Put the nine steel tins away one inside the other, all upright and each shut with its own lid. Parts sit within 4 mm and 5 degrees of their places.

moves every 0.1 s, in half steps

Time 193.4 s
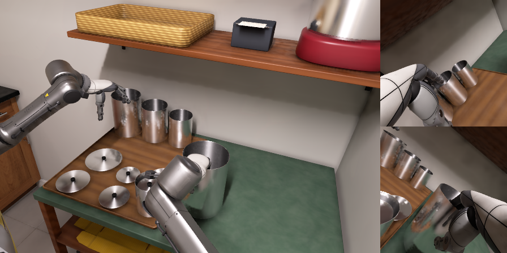C532 R509642401510596528533470590040t514523634i525578636m507579635r488580631e531618285 L435621472518596521436527428102t509509633i524388635m506393635r488391632e351625397

Rt500498501i500502500m500502501r500502500 Lt500498501i501501501m501502500r500498499
R500482497t499495501i500506500m500505501r500505500 L499498501t501494501i500505501m500510500r500503500
R500462497t499492500i500509500m500508500r500508500 L496498507t501491501i500508500m500512500r500508500
R500436497t498490500i500510500m500510500r500510500 L494498514t502490500i500509500m500511500r500510500
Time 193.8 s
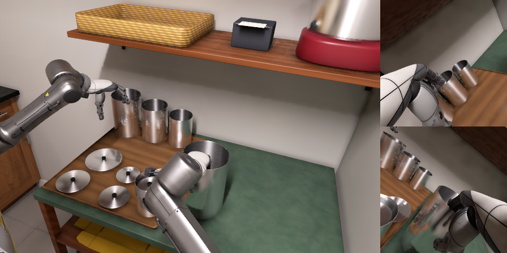C532 R509639401510596528533470590050t513518634i525584636m507584636r488585631e532617286 L435621473518596521436527428091t510503634i525394636m507398635r489393631e351624397

R500416497t498489500i500510500m500511500r500511500 L493498521501500499500t502490500i500509500m500510500r500510500
R500408497t498489500i500511500m500511500r500511500e528456531 L491500528t502490500i500509500m500510500r500510500
R506412497t498489500i500511500m500511500r500510500 L491500534t502490500i500510500m500510500r500511500
R530434496496496501500t498490500i500511500m500511500r500510500 L490500538t502490500i500511500m500511500r500511500
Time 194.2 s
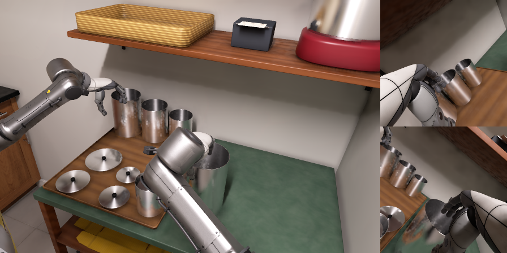C532 R510621401510595528533470590078t511504634i525598636m507598636r488599632e537610291 L433622479518596521436528428065t512490634i525406636m507412635r489407631e350623400

R561460496493492501500t499493500r500507500 L487500544t502490500i500511500m500506500r500511500
R588478495490488501500 L487502547t502490500i500511500m500505500r500510500
R606488494490484501500 L488502548t500499500i500501500m500502500r500505500
R615490494489482503500 L487502547503500500500t500489498i500506499m500507499r500503500
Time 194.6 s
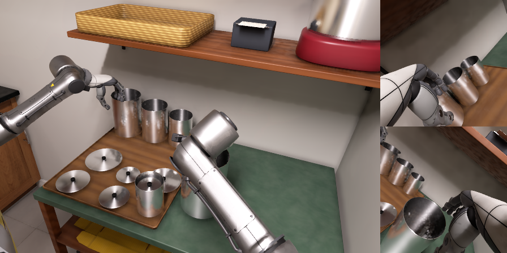C532 R526616401507597522525477594093t510497634i525606636m507605636r488606632e546599286 L431623489518596521436527428045t514480634i525418636m507419635r489419631e351619404

R616490495489484503500 L486500548t500501500i500503500m500502500
R615490497487484501500 L486500548t500501500i500501500
R615492497487484501500 L486500548501500499500t500490498i500506499m500502499
R616490495490482501500 L486502545t500499500i500501500m500499500
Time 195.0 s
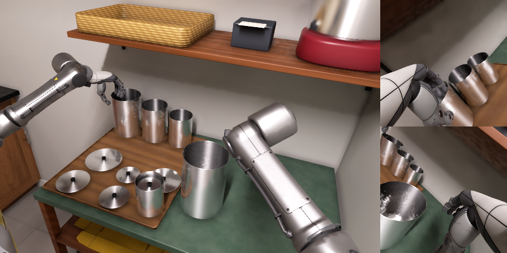C532 R550615400504599513513487598093t510497634i525606636m507605636r488606632e555585282 L428623500518596521436528428038t514476633i525422635m507422635r489420631e352616408

R615490494490482501500 L487502541
R613488495490484501500 L488498537
R610490495489486503500 L490498532
R596492495490486501500 L491500528
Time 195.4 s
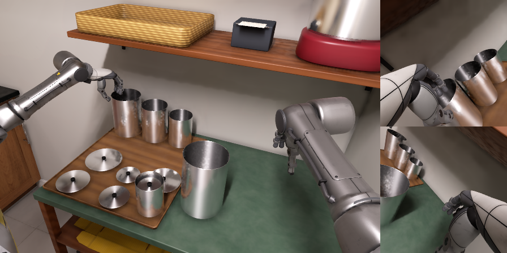C532 R574613399500600505501495600093t510497634i525606636m507605636r488606632e558573285 L426624509519596521436528428039t514477634i525422635m507421635r489420631e353613412

R579492495492488500500 L493500524
R558494496493492499500 L493500518
R537494497496494499500 L494498514
R518496496 L496496510
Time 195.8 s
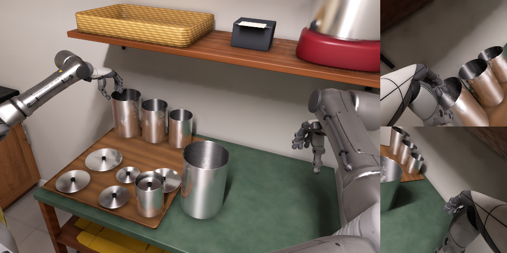C532 R587613399500600500494500600093t510497634i525606636m507605636r488606632e557568293 L425625514519596521436528428039t514477634i525422635m507421635r489420631e354611414

R506496494 L497496506
L499496501
hold
hold
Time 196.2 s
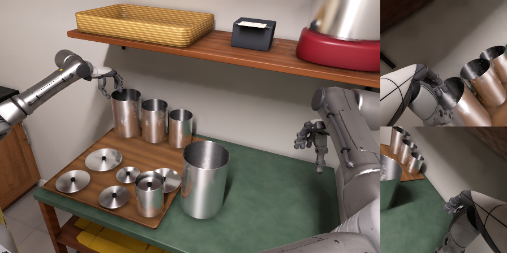C532 R588612399500600500494500600093t510497634i525606636m507605636r488606632e557567293 L424625515519596522436529428039t514477634i525422635m507421635r489420631e355610415

hold
L500498497501500499500
hold
hold
hold
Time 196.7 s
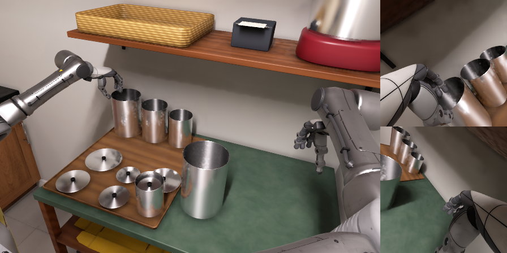C532 R588612399500600500494500600093t510497634i525606636m507605636r488606632e557567293 L424625515519596522436529429039t514477634i525422635m507421635r489420631e355610415

L499512496i500501500m500501500r500501500
L499528496t500497500i500505500m500504500r500505500
R499498496 L499544496t501493500i500508500m500508500r500508500
L499550496t502490500i500505500m500510500r500510500
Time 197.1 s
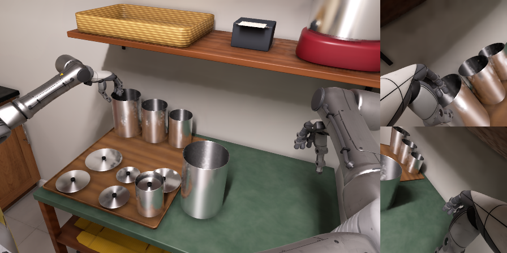C532 R588612399500600500494500600093t510497634i525606636m507605636r488606632e557567293 L424630515519596522436529429032t515474634i525427636m507425635r489425631e355612413

L499554496t501491501i500505500m500505500r500505500e518524487
L499552496t500498500i500505500m500504500r500504500
L500546497t500498500
L500540497t500495498i500504499m500503499r500502500
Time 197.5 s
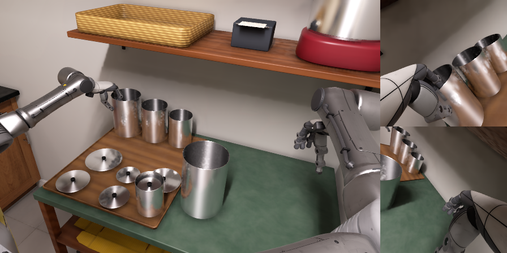C532 R588613399500600500494500600093t510497634i525606636m507605636r488606632e557567293 L424642515519596522436529429018t516467634i525433636m507432635r489432631e357617410

R499498496 L499528496t500500501i500501500m500501500
L499518496t500499500i500501500
Lt500494499i499504499m500502500
L500500497t500499500i500499500m500500501
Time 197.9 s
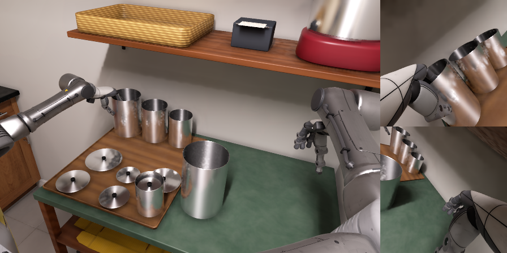C532 R588612399500600500494500600093t510497634i525606636m507605636r488606632e557567293 L424646515519596522436529429013t516464634i524436635m507434635r489433631e358618409

Lt500502500m500499500
hold
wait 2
R499498496
L499494496
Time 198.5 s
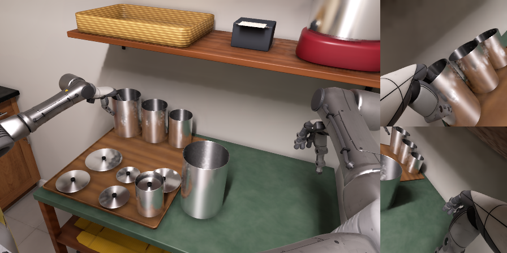C532 R588613399500600500494500600093t510497634i525606636m507605636r488606632e557567293 L424646515519596522436529429016t516466634i525433635m507433635r489433631e358618409

hold
hold
hold
Lt500498500i500503500m500503500r500504500
Lt501496500i500505500m500505500r500505500
